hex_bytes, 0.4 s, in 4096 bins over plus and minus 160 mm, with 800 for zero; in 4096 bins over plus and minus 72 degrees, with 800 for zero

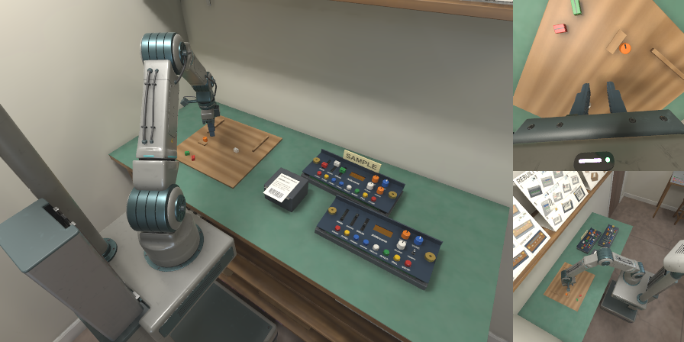R -232 720 1005, 0 100 -1, -8 1 100, 27. Base. Camera 820, -4 69 72, 100 6 0

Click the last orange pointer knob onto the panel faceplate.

A28A4D97E7FD80172AC1F800800800
